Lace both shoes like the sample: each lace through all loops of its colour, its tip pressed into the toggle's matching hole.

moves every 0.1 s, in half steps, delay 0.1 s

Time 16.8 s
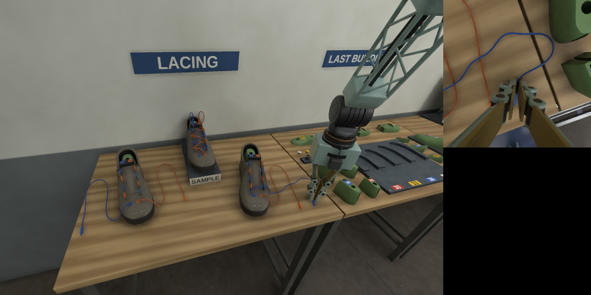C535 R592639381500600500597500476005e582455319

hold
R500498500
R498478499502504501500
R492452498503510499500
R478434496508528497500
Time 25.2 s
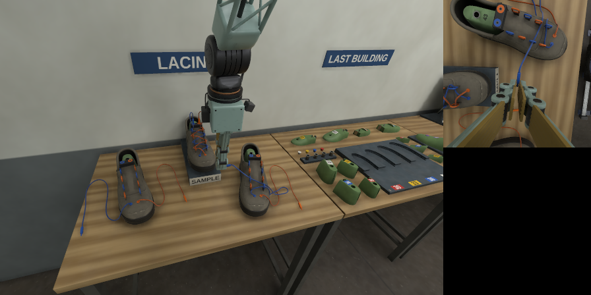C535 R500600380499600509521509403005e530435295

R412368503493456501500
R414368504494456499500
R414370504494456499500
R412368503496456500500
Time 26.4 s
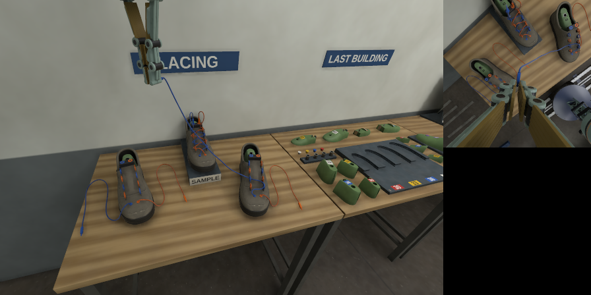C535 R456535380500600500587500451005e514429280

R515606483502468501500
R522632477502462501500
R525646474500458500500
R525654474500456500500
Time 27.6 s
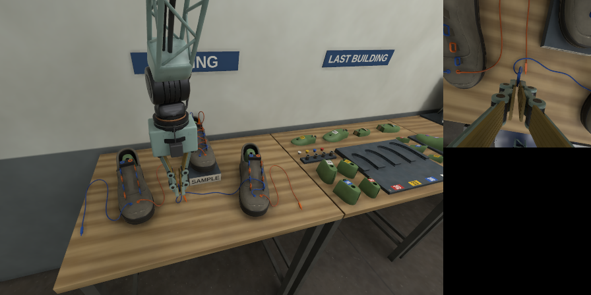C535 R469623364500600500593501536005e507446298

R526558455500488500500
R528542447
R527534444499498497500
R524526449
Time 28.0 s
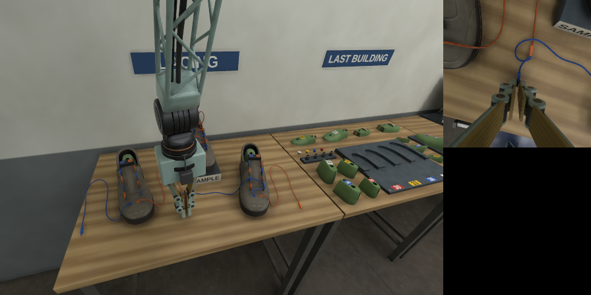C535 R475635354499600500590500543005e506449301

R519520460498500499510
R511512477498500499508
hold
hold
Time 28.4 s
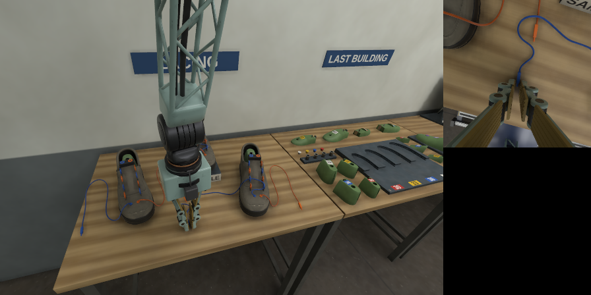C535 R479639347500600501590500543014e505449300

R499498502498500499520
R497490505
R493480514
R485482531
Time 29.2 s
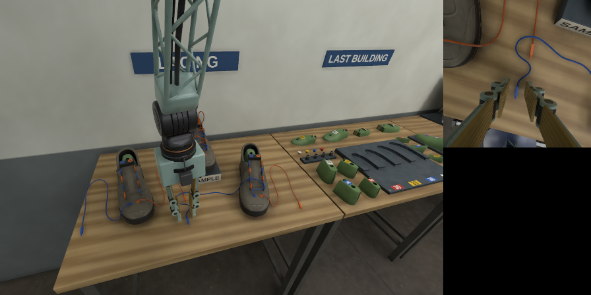C535 R474635356500600500590500543034e505450301

hold
hold
hold
R501510503500502500510
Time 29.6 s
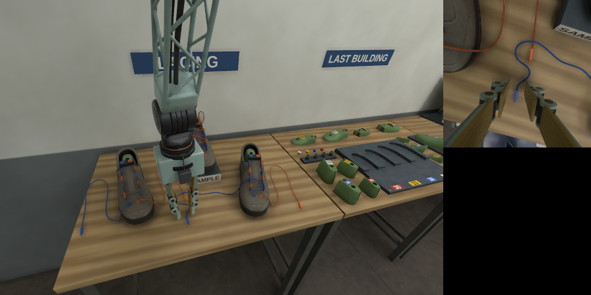C535 R474635357500600500590500543034e504451302

R501520503500504500500
R501522503
R500516500500502500462
hold
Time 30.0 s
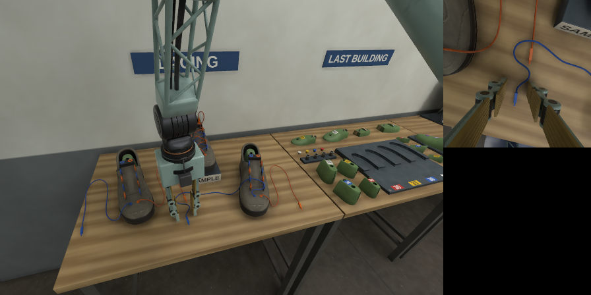C535 R474638357500600500591500542044e504453304

R500506500500500500500
hold
hold
hold
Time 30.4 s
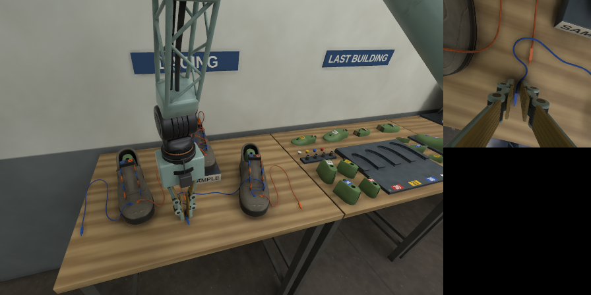C535 R474639357500600500591500542007e504454304

hold
hold
R502498501
R504476502502496501500
R509452504504490502500
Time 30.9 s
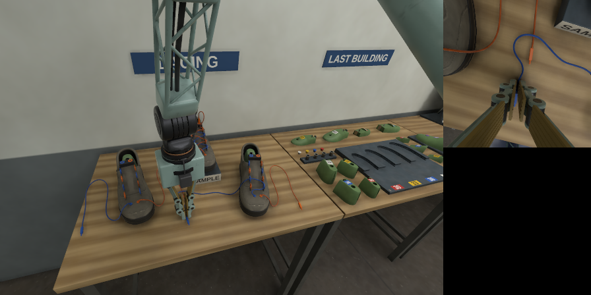C535 R474639357500600500591500541005e504454304

R525428512507470503500
R541424522511452505500
R547432522512448508500
R542446520510452507500
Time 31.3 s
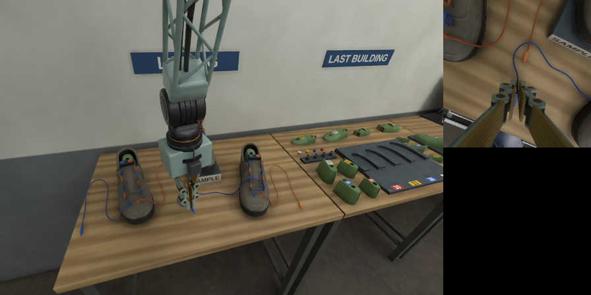C535 R479626360497600505580499559005e511444297

R540458519510456507500
R540460519508460506500
R540462519507462508500
R538466518505462509500
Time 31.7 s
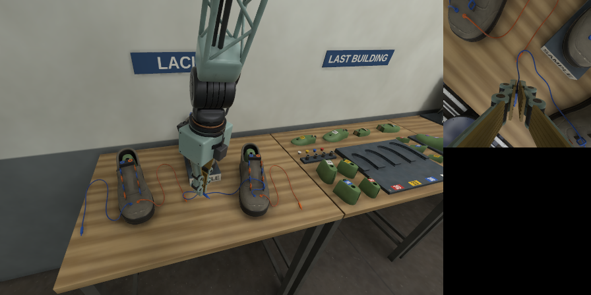C535 R488616364488599510557498582005e523435293

R540468519505462509500
R543468521505462509500
R545470521504462511500
R547468522504462511500
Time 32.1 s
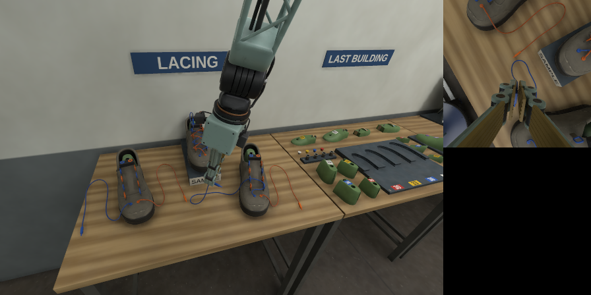C535 R497608369478597509528497596005e537431293

R555466524503458512500
R566464529502450514500
R573464532501448516500
R573478532499450515500
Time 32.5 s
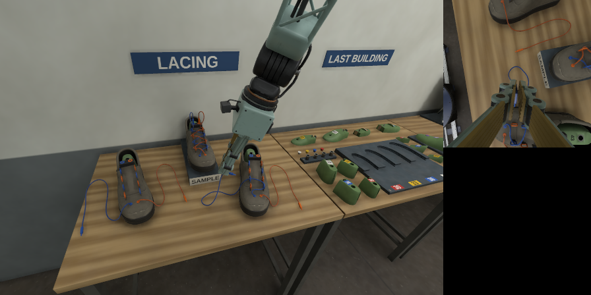C535 R510600374467594502495496600005e551432296

R570496531498458513500
R561522529498470508500
R553536523497478505500
R542538518499486502500
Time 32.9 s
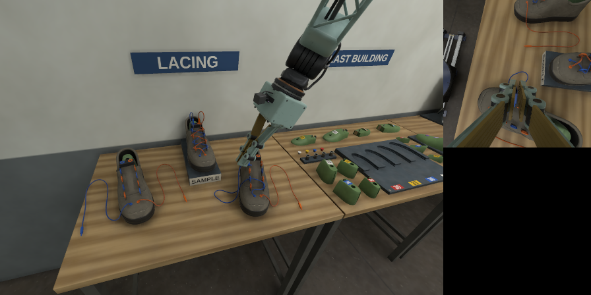C535 R522599380460591492470496595005e559438304

R533530514500490500500
R517516506
hold
hold
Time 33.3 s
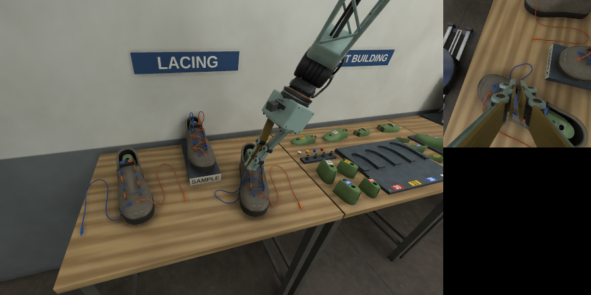C535 R529605383459590487462496593005e564445311

hold
R509508504
R517514506
R519518507
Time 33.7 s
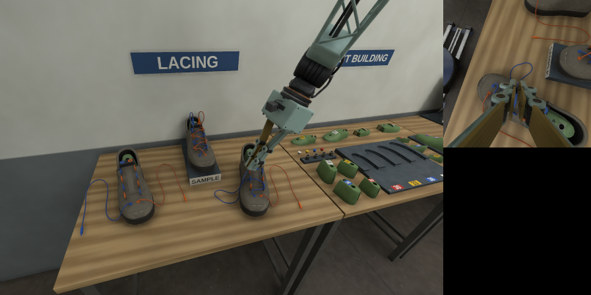C535 R530606383460591488463496593005e564445311

R518514509503502499500
R518514509504502497500
R519512507503500495500
R514510504505500489500
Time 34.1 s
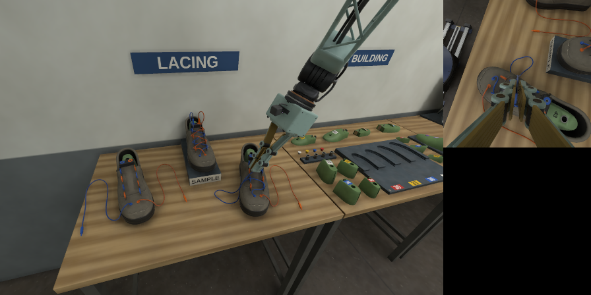C535 R534609385460591489463495593005e566447313

R507508503507500481500
R502508501510500474500
R498508499513500468500
R496504498513500468500
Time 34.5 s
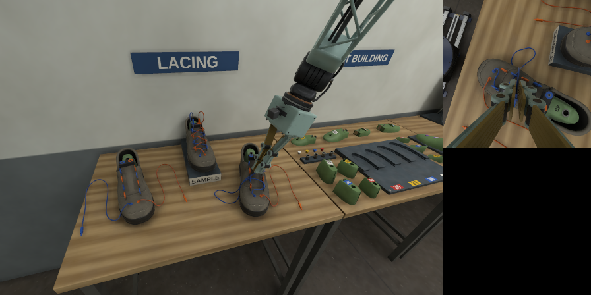C535 R536611386470595493463495593005e563445311

R496502500512500470500
R497502501507500481500
R498500499503498493510
R503500499500500500505
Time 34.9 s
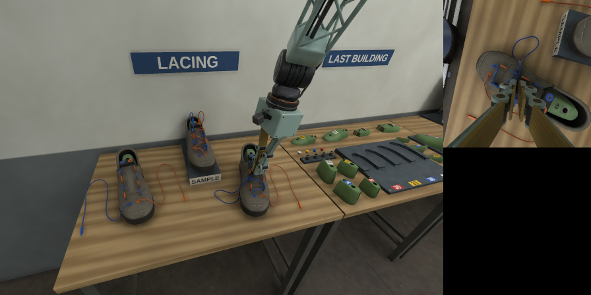C535 R535612386488599501462495592005e553441306

hold
hold
hold
hold
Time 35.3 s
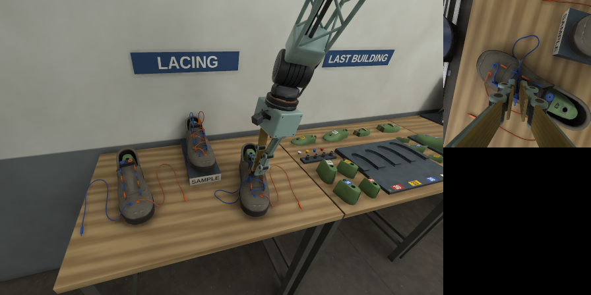C535 R536612386488599501462494592011e553440306

R500498500
R498482499502508496500
R500464500504518495513
R506458501505526494500
R520468505506528492500
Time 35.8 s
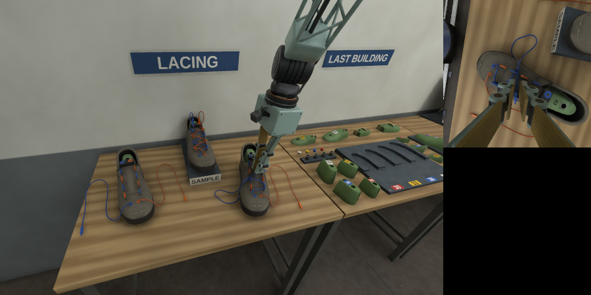C535 R536608385490599503468494594011e553438303

R533484509506528492500
R544496510506528492500
R542510509503524493500
R528520507503516495500
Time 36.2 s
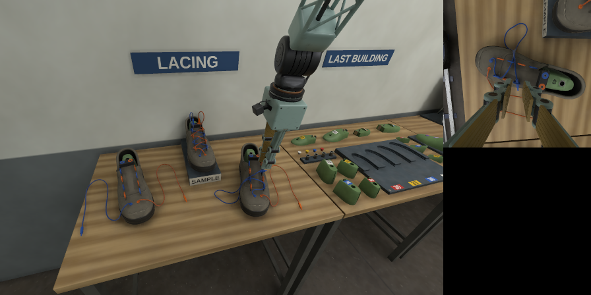C535 R542604387496600509488491599024e554434299

R514530504502508496500
R502534501
R498532499
R496526498
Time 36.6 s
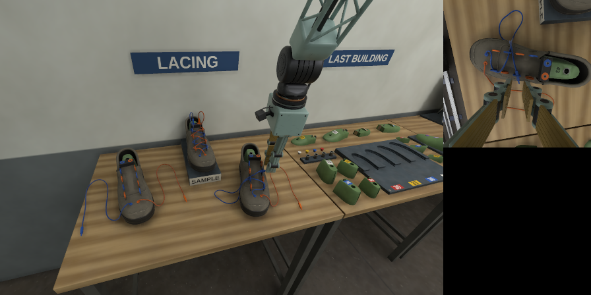C535 R546610388499599510495490599024e554437302

R497514501
hold
hold
hold
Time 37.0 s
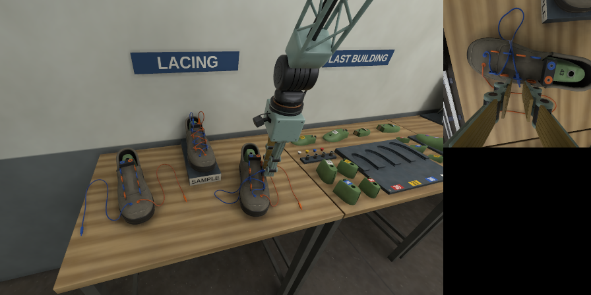C535 R545613388499599510495490599024e553439304

R500500500500500500476
hold
hold
hold
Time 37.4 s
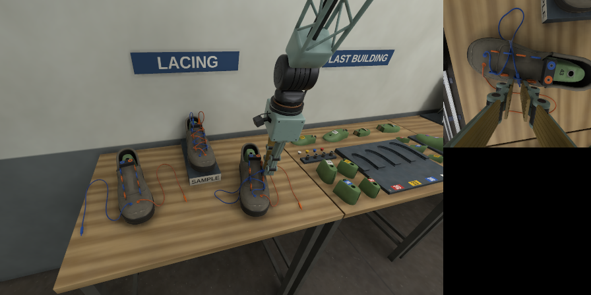C535 R545613388499599510495490599010e553438304

hold
hold
R504500500
R521500501
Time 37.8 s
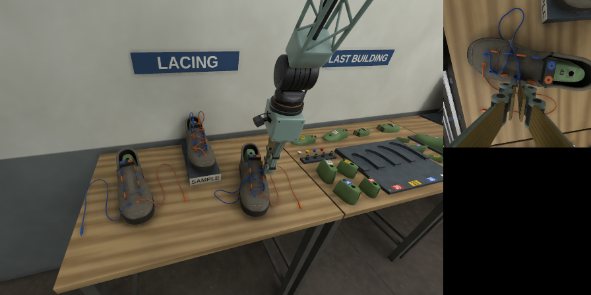C535 R545613388499599510495490599005e553438304

R541496502
R553490505500502500500
R554480508500504500500
R550458517498510499500
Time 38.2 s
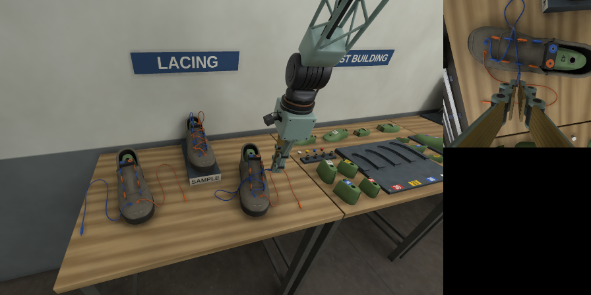C535 R554612389499599510496490599005e558438304

R545432526496516498500
R544402538495524497500
R545382550495530497500
R546366553494532499500
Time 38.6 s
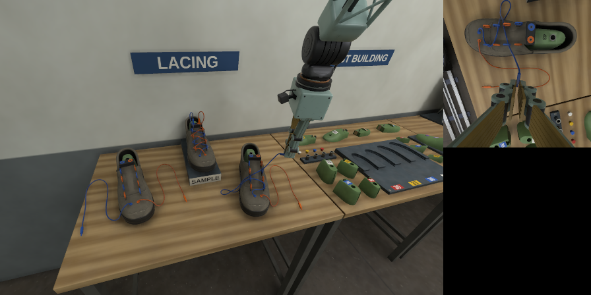C535 R564595395500600508509492599005e563434300

R549364556496532500500
R549364556496534500500
R547364555496534500500
R547366555496532500500
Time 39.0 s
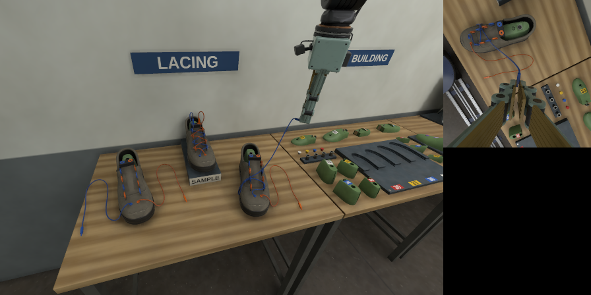C535 R574566407501600504533496594005e568432296

R544374552496530500500
R537396544496526500500
R528424533497522501500
R518468522498520499500
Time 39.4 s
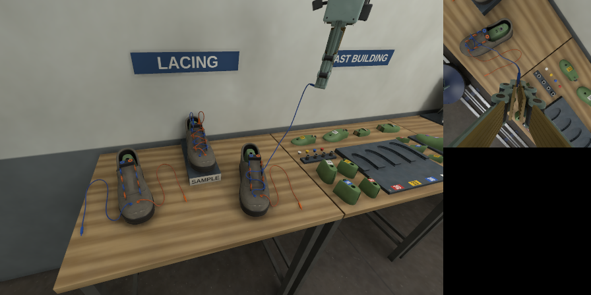C535 R583541416500600501552500586005e572434300

R511510510500520500500
R505560498500520500500
R502594486500520500500
R499624479501524498500
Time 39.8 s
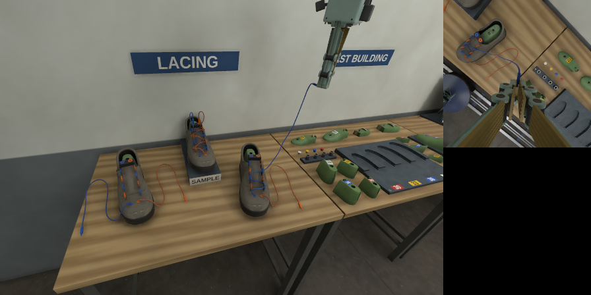C535 R585546417500600499564501577005e574437303

R499640475503528499500
R499650473503530499500
R500650471502530501500
R499652473500530500500
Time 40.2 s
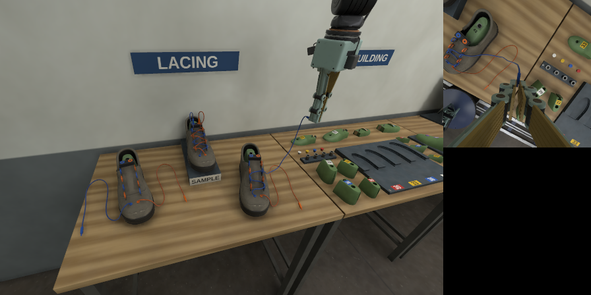C535 R585581411500600500580500560005e575442308

R499652473500530500500
R499652473502530501500
R500646471503528499500
R502628468503524499500
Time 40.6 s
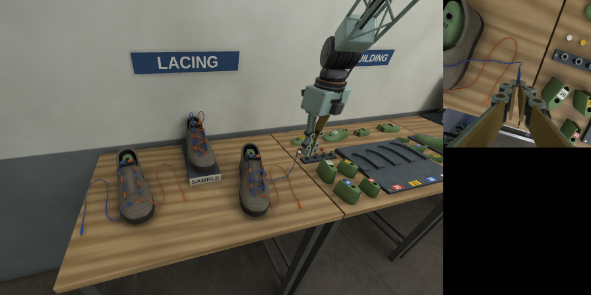C535 R585609406500600499590501543005e576449315

R505608462503520499500
R510578456502514501500
R514558451500508500500
R517540446
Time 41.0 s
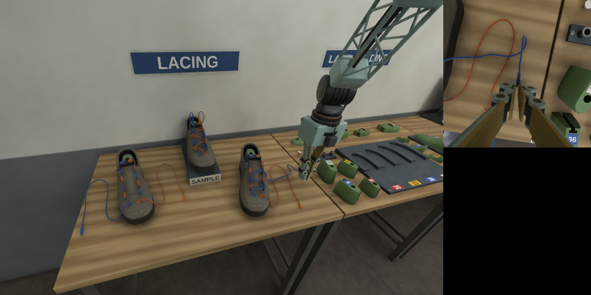C535 R587632397500600500595500530005e578457321

R517534442
R516526448
R513518459498500499510
R507510477497500501508
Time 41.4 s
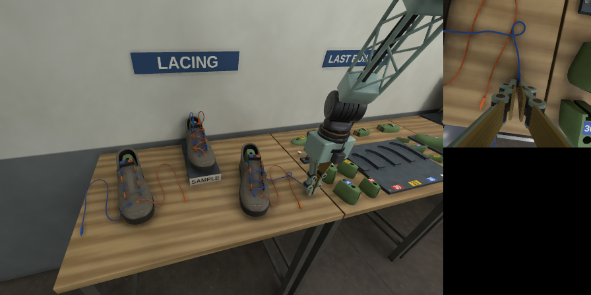C535 R590638387500600501595500530005e581456320

hold
hold
R499498502498500499520
R498490508
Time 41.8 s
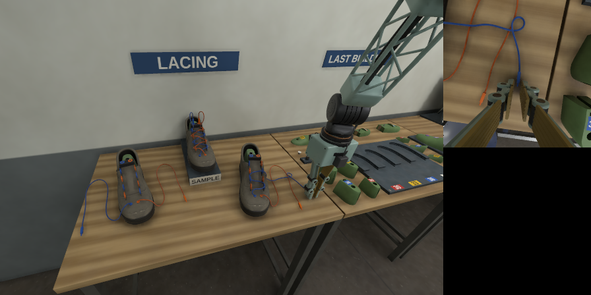C535 R590638385500600500595500530014e582456320

R495480515
R489482532
R486492544
R488500545
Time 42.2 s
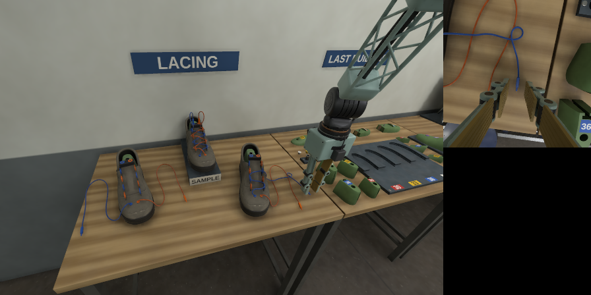C535 R588635391500600500595500530034e580456321

R491498533
R494498517
hold
hold
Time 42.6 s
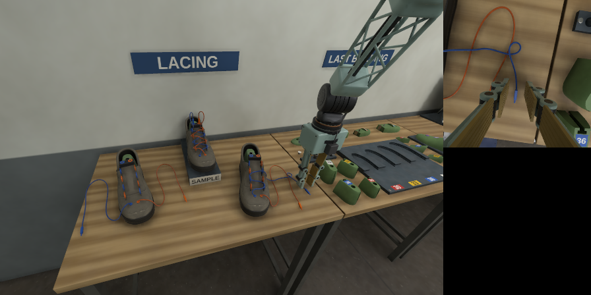C535 R587635396500600499595500530034e579459323

hold
R500510500500500500489
R499518502500498500500
R499522502
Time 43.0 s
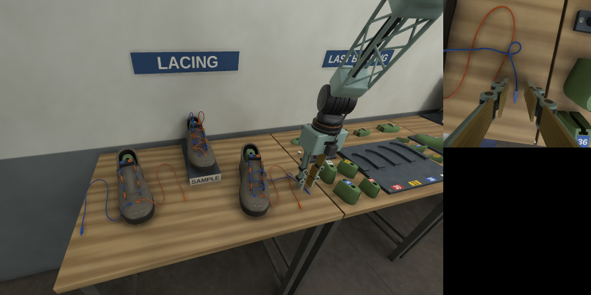C535 R587636395500600500595500530031e579459323

R500516500500500500475
hold
R500504500
hold
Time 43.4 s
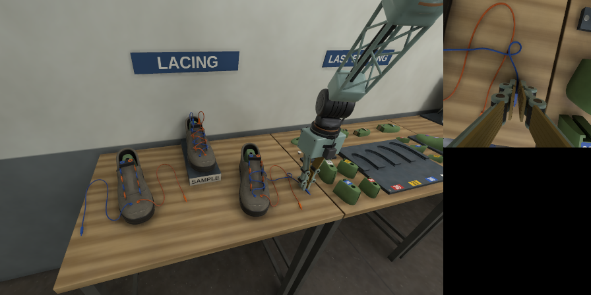C535 R587639396500600499595500530005e579461324

R500498500
R498478499502504501500
R494452499504512502500
R483432494507534503500
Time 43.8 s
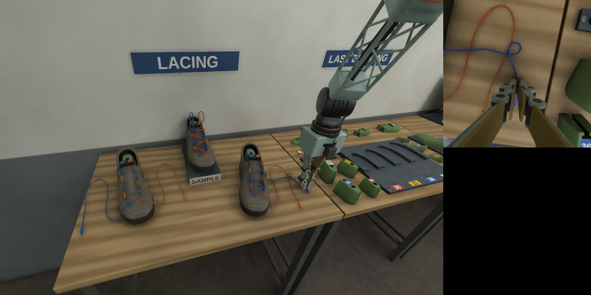C535 R587636396500600500596500528005e579460324

R473432492509554504500
R467438491510564502500
R468446494512566503500
R469456494511562501500
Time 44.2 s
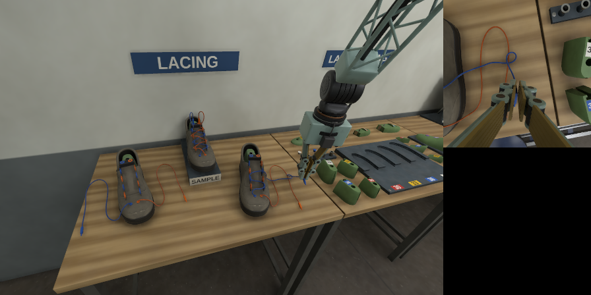C535 R581622394499600509599501489005e575448314

R473460492509556500500
R470462493509550500500
R472466493508546497500
R473468492506544496500
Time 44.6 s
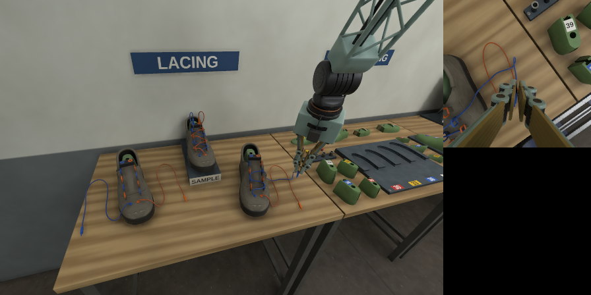C535 R575614392504599516587504451005e569439305

R474472494506544496500
R473470492506544496500
R473474492507544494500
R471474491505542494500
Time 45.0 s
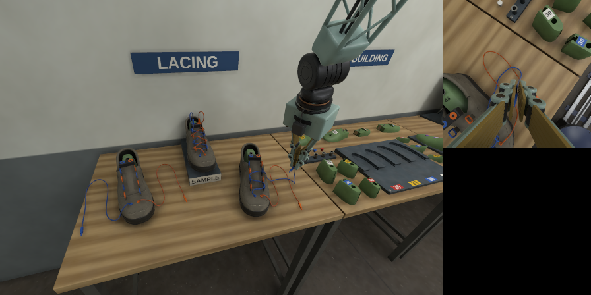C535 R569607391513597519567506426005e562435300

R469472492505544494500
R465472490506548492500
R463472489504552491500
R457468488503556488500
